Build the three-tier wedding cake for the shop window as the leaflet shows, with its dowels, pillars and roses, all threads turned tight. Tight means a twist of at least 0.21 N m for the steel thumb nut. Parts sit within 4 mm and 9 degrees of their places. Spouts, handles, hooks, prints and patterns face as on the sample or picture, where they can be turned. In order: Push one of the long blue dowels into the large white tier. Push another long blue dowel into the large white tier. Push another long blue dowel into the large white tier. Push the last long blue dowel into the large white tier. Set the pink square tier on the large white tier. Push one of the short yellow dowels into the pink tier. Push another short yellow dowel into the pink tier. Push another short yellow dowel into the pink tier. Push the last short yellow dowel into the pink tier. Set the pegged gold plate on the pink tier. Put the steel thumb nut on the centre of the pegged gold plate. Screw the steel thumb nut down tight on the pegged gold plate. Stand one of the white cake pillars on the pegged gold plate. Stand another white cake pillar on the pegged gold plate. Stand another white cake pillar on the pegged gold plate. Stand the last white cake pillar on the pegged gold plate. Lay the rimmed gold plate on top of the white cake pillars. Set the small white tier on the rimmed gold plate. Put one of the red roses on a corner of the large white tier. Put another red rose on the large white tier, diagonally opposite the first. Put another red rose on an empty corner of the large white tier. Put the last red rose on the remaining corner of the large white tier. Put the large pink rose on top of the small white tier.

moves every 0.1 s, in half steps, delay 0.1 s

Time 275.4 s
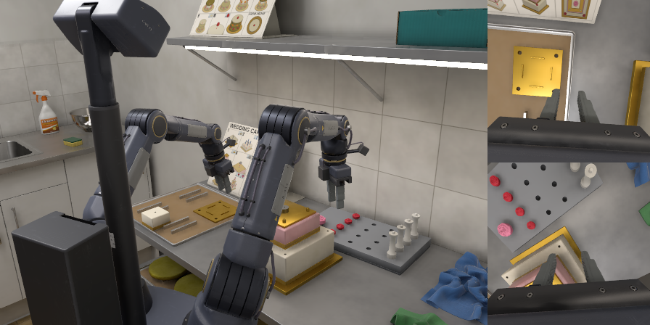C519 R569638543508600503534500406042e523561476 L479654618519597517567500426030e432573542

R591516483504464494500
R595520482504466494500
R597526486504466494500
R593532489504466496500
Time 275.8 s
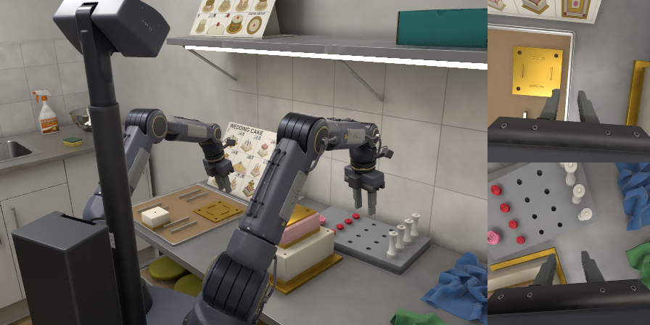C519 R590642540511599508557500418042e533566476 L479654617519597517567500426030e432573542

R590540491504470496500
R574542496504476496500
R548538502504482496500
R522526504502490498500
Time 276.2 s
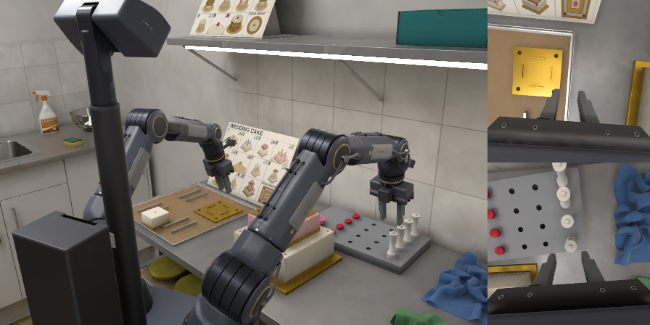C519 R606651539512599512571500430042e544576478 L479655617519597517567500426030e432573542

hold
hold
hold
hold
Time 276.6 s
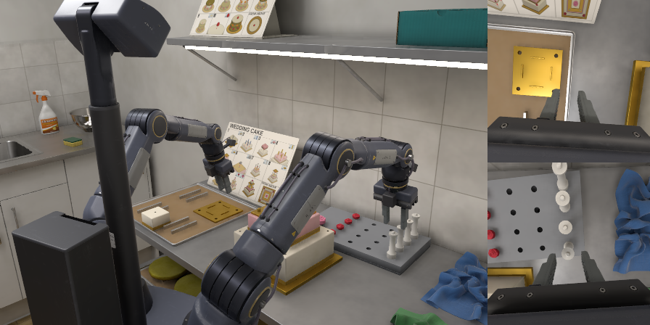C519 R607653539512599512572500431042e545577479 L479654617519597517567500426030e432573542

hold
R496498500
hold
hold
hold
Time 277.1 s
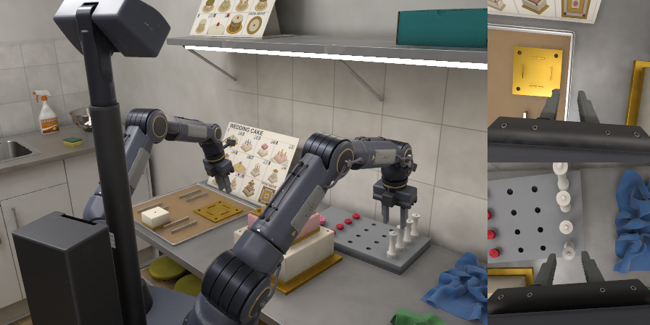C519 R607653540512599512572500431042e544577479 L479654617519597517567500426030e432573542

R498510498
R498522498
R498534498
R498538500
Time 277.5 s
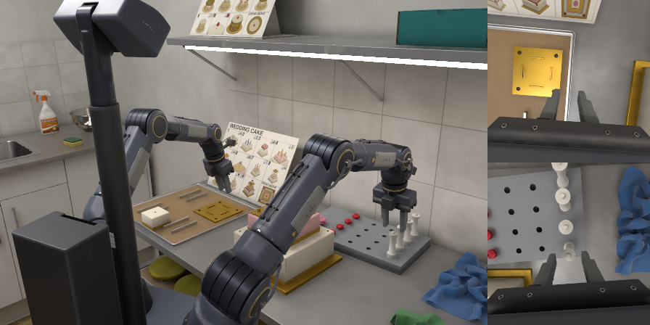C519 R607657539512599512572500431042e545578479 L479654617519597517567500426030e432573542

R498532500
R498520498
R496508498
R498500498
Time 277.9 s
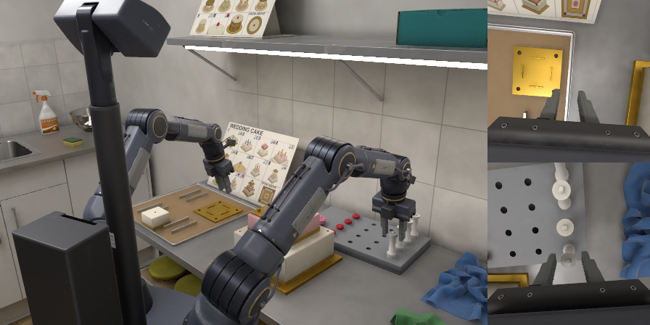C519 R606663540512599512572500431042e546580480 L479654617519597517567500426030e432573542

R498498498
hold
R498498498500498498460
R498498498500498498460
R498498498500500500460
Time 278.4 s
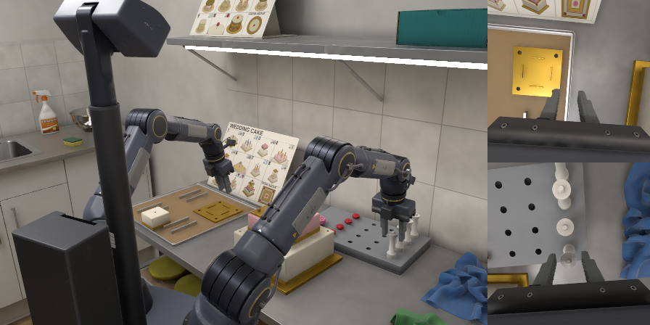C519 R606663540512598512573500431042e546579480 L479654617519597517567500426030e432573542

hold
R498498498500500500461
hold
R498496500
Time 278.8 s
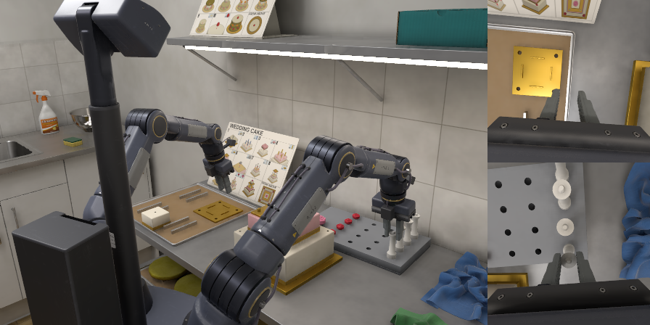C519 R606663539512598512573500431024e546580480 L479654617519597517567500426030e432573542

R498480500
R496462498
R490436499
R480416500
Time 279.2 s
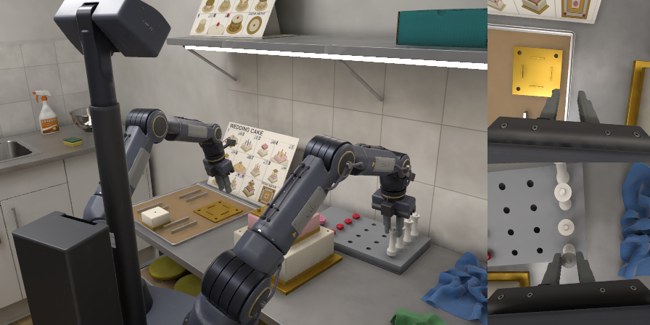C519 R606655540512598512573500431024e544577479 L479654617519597517567500426030e432573542

R462408503e467464493
R444414504e459460491
R426422508
R416434509
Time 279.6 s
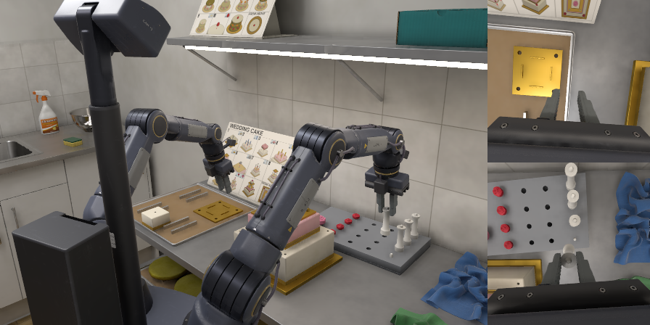C519 R595637541512598513573500431024e535567475 L479655617519597517567500426030e432573542

R410444509
R406452509
R402460510
R401466512
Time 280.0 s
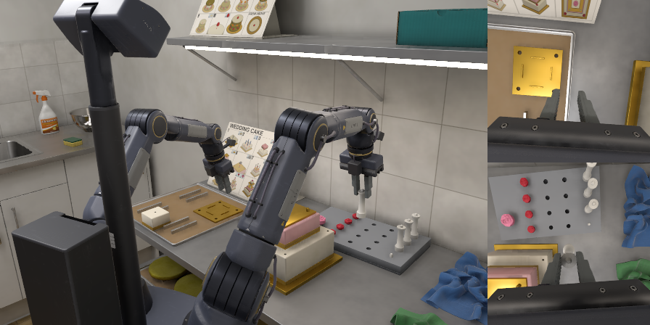C519 R577627543512598512573500431024e525559470 L479654617519597517567500426030e432573542

R401470512
R398474510
R394476510
R398480510
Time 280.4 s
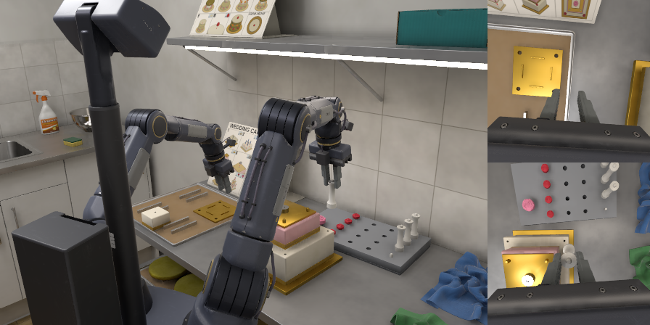C519 R555621546512598512573499431024e517554466 L479655618519597517567500426030e432573542

R399484512
R395488512
R394492510
R396496510
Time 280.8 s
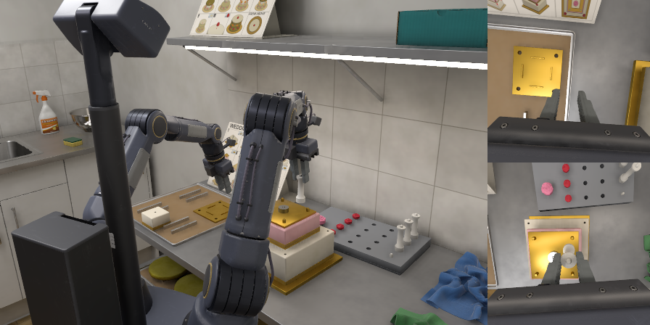C519 R530618549513598512572499431024e509551465 L479655618519597517567500426030e432573542

R397500512
R402506510
R426512506
R452516504
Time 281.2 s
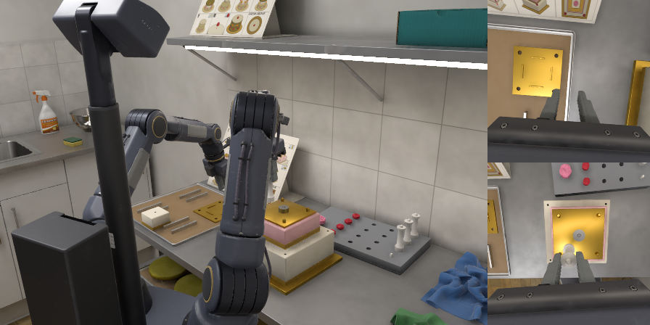C519 R510620552513598512573499431024e503551467 L479655618519597517567500426030e432573542

R480510502
hold
hold
hold
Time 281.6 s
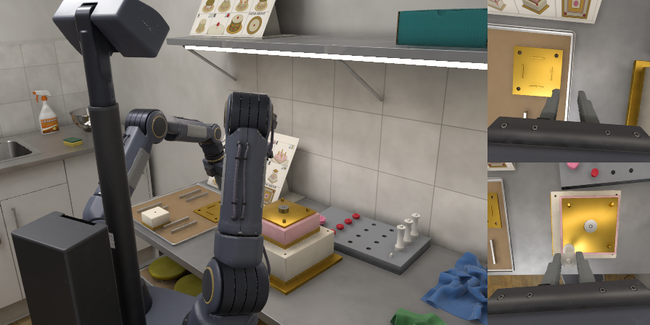C519 R508621552512598512573500431024e502551467 L479655618519597517567500426030e432573542

hold
hold
R502498496
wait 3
R500512498
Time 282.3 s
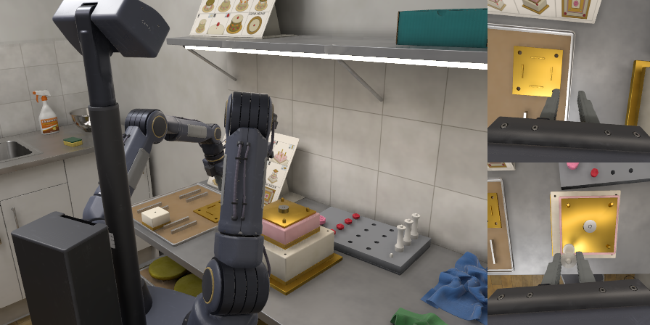C519 R508621552512598512573500431024e502551467 L479655618519597517567500426030e432573542

R500524498
R500526498
R500524498
R500522498
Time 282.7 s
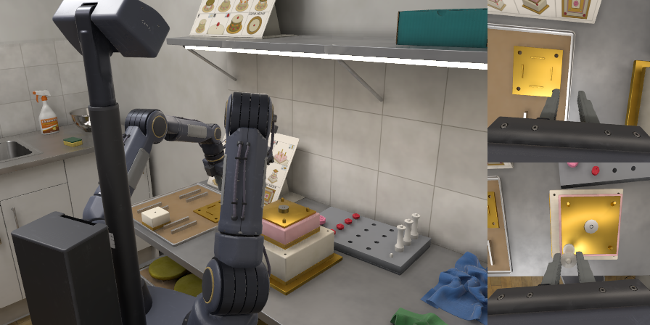C519 R508626552512598512573499431024e502551468 L479655618519597517567500426030e432573542

R500518498
R500514498
hold
hold
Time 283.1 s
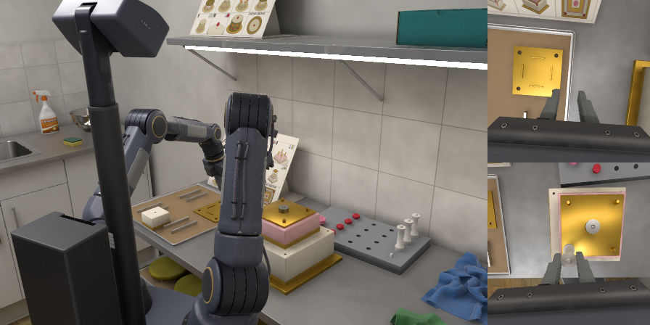C519 R508628552513598513573499431024e502551469 L479655617519597517567500426030e432573542

R500508496500500500518
hold
hold
hold
hold
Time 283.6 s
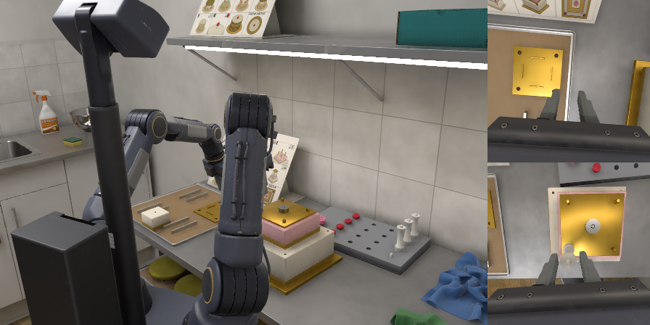C519 R508629552513598512573499431042e502552469 L479655618519597517567500426030e432573542

hold
R500488498
R500470498
R504454498
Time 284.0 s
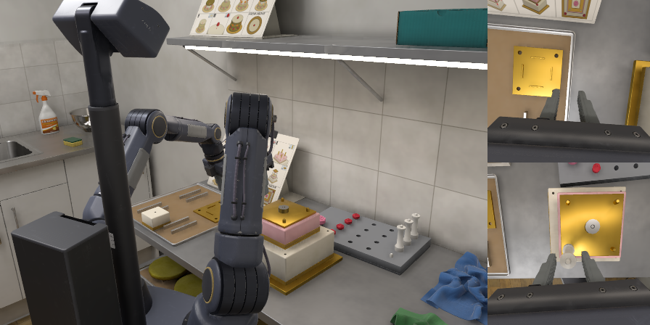C519 R508626552513598513573499431042e502551468 L479654618519597517567500426030e432573542

R512448497
R536456497
R570474496502500498500
R598492494504500498500
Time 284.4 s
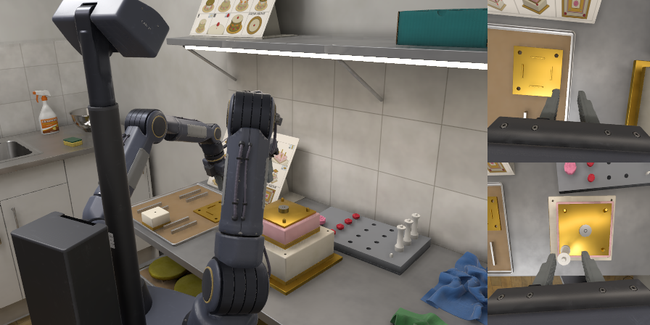C519 R516618552513598513573499431042e505551466 L479654618519597517567500426030e432573542

R610508493504500498500
R610518493504500496500
R608522495504500496500
R606524496506500496500
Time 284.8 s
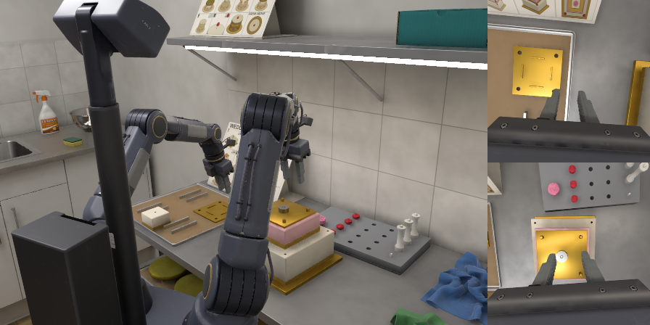C519 R540621551515598516573500431042e513553466 L479654618519597517567500426030e432573542

R604528496506500496500
R606532494504500496500
R602532494504502496500
R602534496504502496500
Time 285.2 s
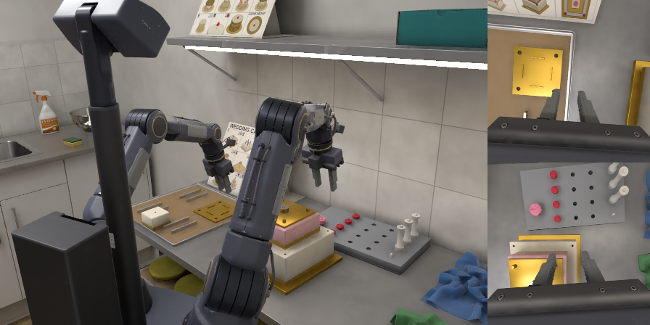C519 R566629550518597519572500431042e520556469 L479655618519597517567500426030e432573542

R602534496506500496500
R604538496506500496500
R602538494504500496500
R600538496504500496500
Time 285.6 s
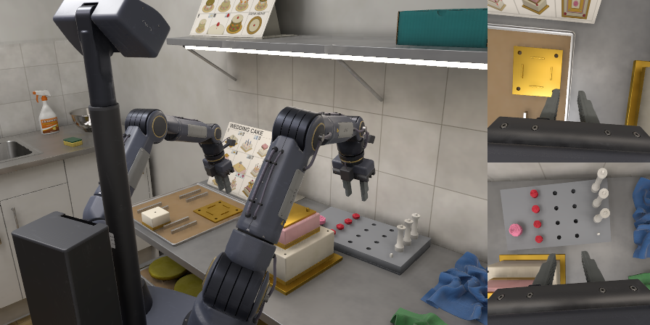C519 R586637550520596521572500431042e530563474 L479654617519597517567500426030e432573542

R600540496504500496500
R596544496504500496500
R596548494504500496500
R580544496504500498500
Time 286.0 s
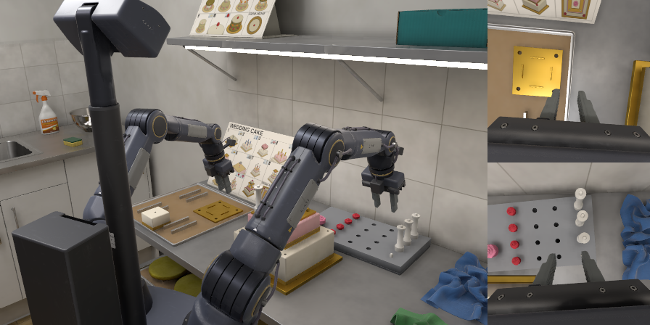C519 R608646549523595523572500431042e542575479 L479654617519597517567500426030e432573542

R556538496504500498500
R530524498
hold
hold
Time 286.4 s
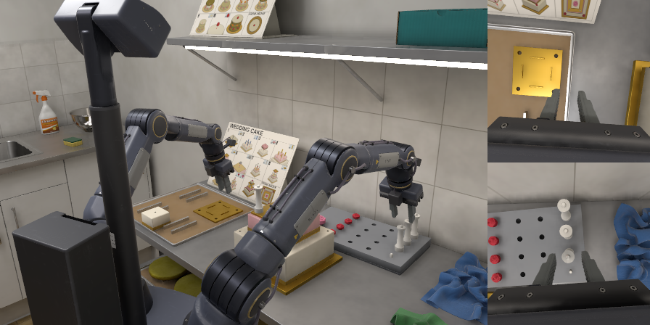C519 R616652549523594525572500431042e547582480 L479654617519597517567500426030e432573542

R496498500
hold
R498504498
R496514498
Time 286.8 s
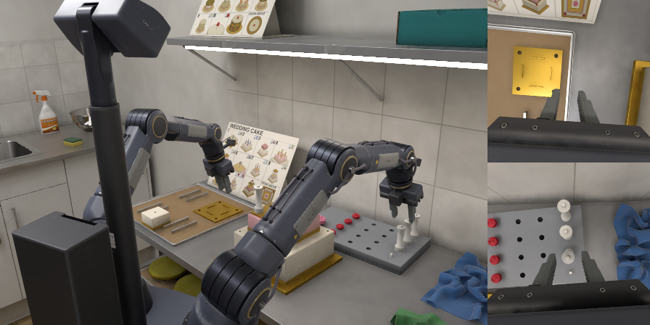C519 R616653549523594525572500431042e547582481 L479654617519597517567500426030e432573542

R494528500
R496538500
R498536498
R498526498
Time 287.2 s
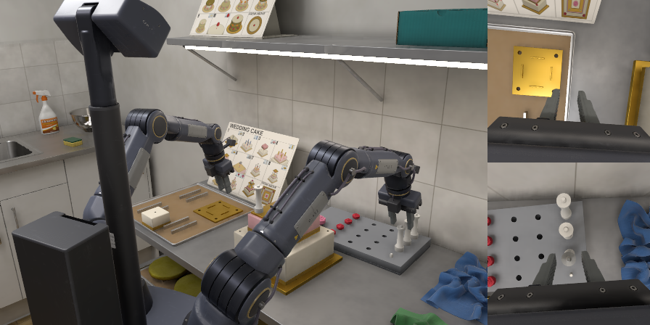C519 R616660549523594525572500431042e548584482 L479654617519597517567500426030e432573542

R498512498
hold
R498500498
hold
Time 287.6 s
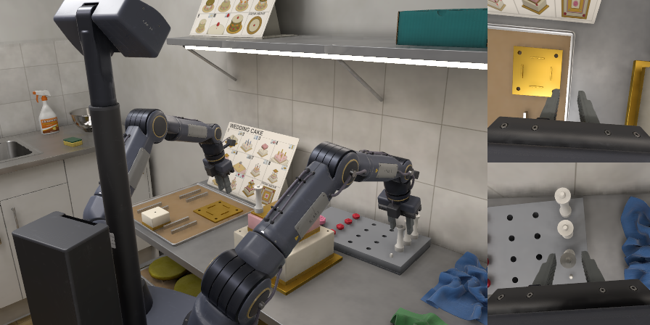C519 R616662549523594525572500431042e548584482 L479654617519597517567500426030e432573542

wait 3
R496496500
hold
hold
R498498498
hold
R498498498500500500460
R498498498500500500460
R498498498500500500460
hold
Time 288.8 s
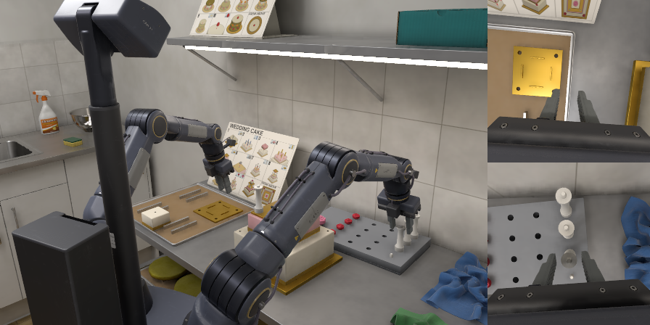C519 R616662550523594525572500431034e548584482 L479654617519597517567500426030e432573542

hold
R498498498500500500473
R498496498
R498482498
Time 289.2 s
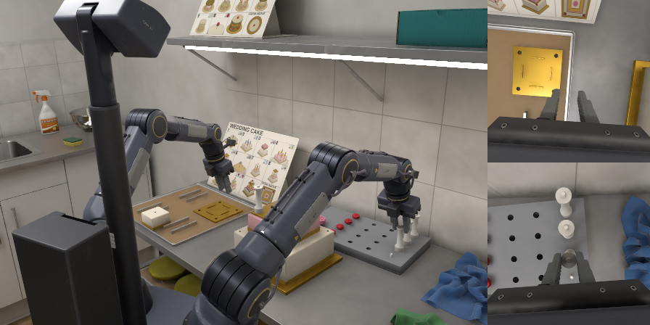C519 R616662549523594525572500431024e548584482 L479654617519597517567500426030e432573542

R494464498
R480442496
R463430493e467456489
R441430487
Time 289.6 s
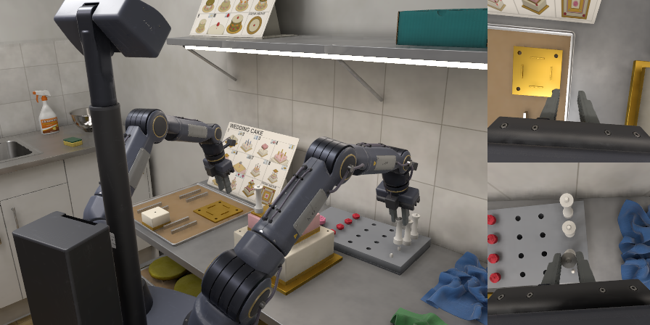C519 R612652549523594525572500431024e544578480 L479654617519597517567500426030e432573542

R423436484
R412442483
R408450483
R406456481
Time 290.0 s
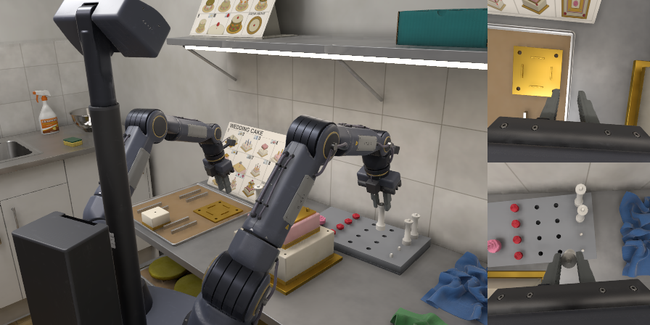C519 R594639546524594525572500431024e532563472 L479654617519597517567500426030e432573542

R404458482
R404460482
R406462481
R406466481
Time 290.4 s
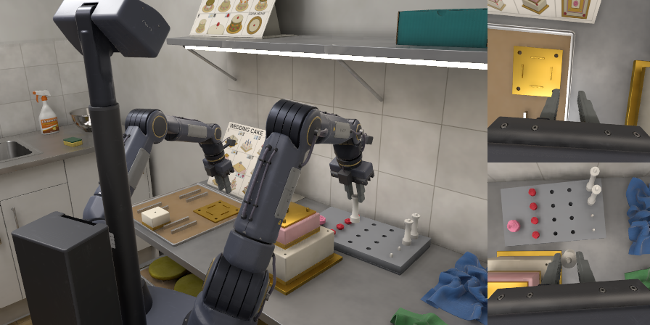C519 R574631542524594525572500431024e522554461 L479654617519597517567500426030e432573542

R402468482
R400468482
R402470480
R402472482
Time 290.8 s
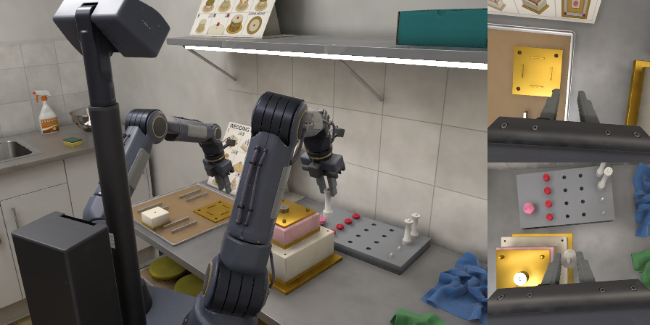C519 R552624538524594525572500431024e515549451 L479654617519597517567500426030e432573542

R402474482
R400480480
R406486481
R427496486
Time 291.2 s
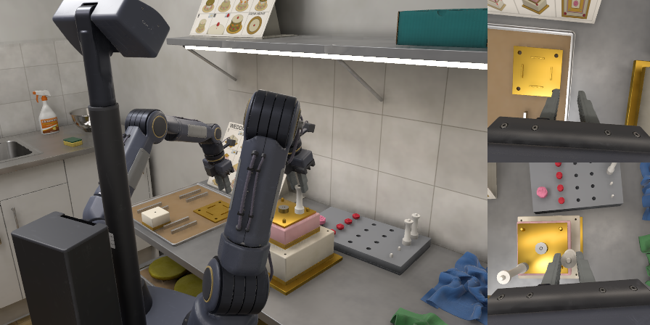C519 R529620534524594525572500431024e512547443 L479654617519597517567500426030e432573542

R455506492
R477506494
hold
hold
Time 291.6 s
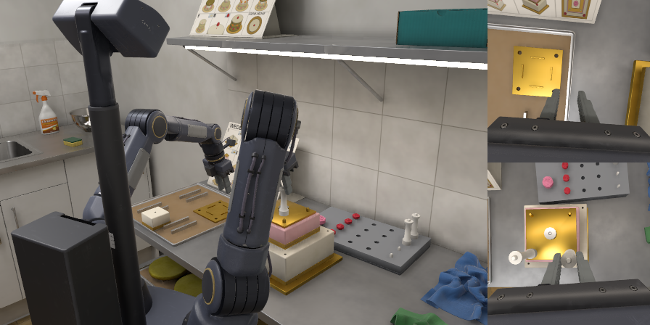C519 R525621533523594525572500431024e511547442 L479655618519597517567500426030e432573542

hold
hold
hold
R500500498
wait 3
R500510498
R502522498502500500500
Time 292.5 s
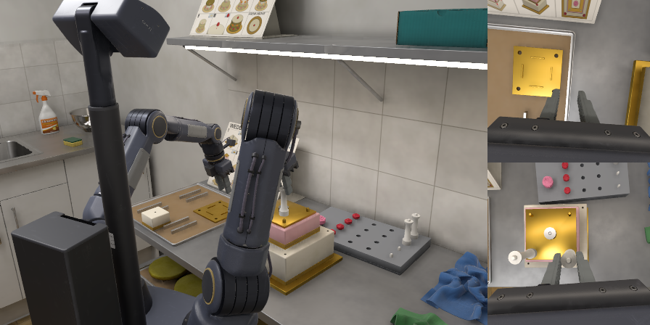C519 R526621533523594525572500431024e511547443 L479654618519597517567500426030e432573542

R502526498
R500524498
R498522498
R500518498
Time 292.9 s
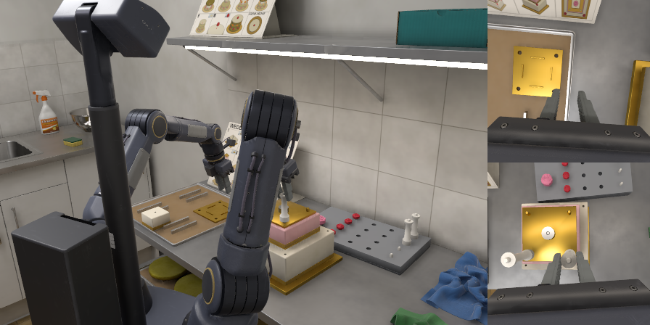C519 R526626533523594526573501431024e511547444 L479654617519597517567500426030e432573542

R500514498
hold
hold
R500508498498500500518
hold
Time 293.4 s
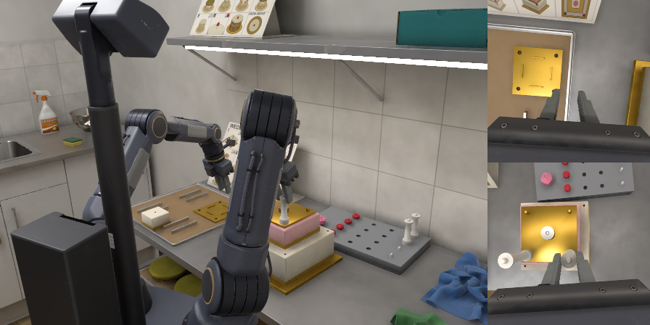C519 R526627534524594526573500431024e511547444 L479655617519597517567500426030e432573542

hold
hold
hold
hold
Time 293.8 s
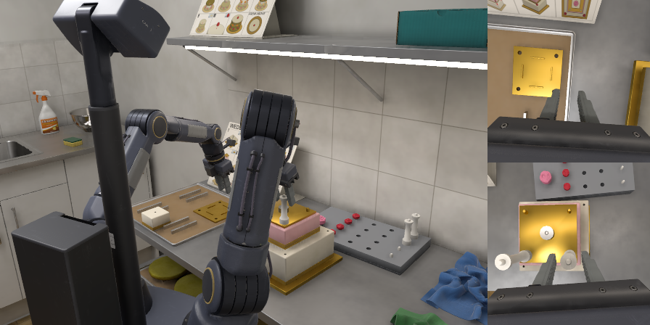C519 R526629534524594525572500431042e511547445 L479655618519597517567500426030e432573542

R498488496
R500472498
R502458500
R506448500502500500500
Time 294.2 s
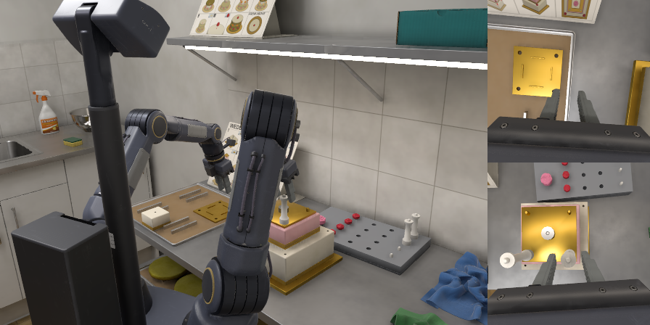C519 R526624534523594525572500431042e511547443 L479654618519597517567500426030e432573542

R529454506
R563470513502500498500
R588492521502500498500
R598508524504500498500
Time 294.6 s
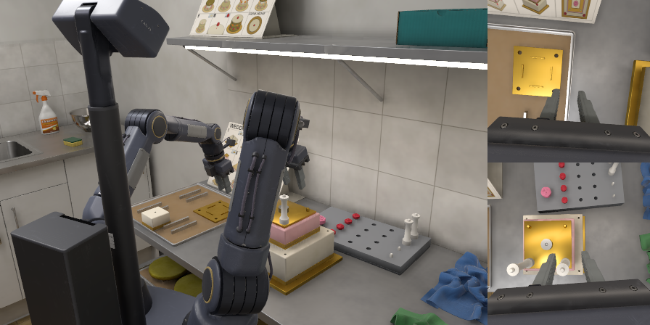C519 R538617537524593526573501431042e513547445 L479654617519597517567500426030e432573542

R600518524504500496500
R598522522504500496500
R596526522504500496500
R598528522506500496500
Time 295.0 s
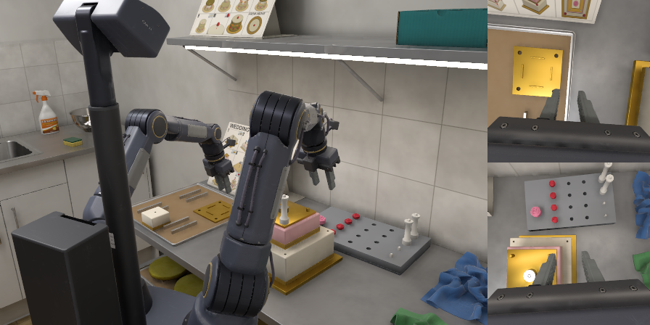C519 R560622542526592528573501431042e517550454 L479654618519597517567500426030e432573542

R600530524506500494500
R596532524
R594534525504500496500
R594536523506500496500
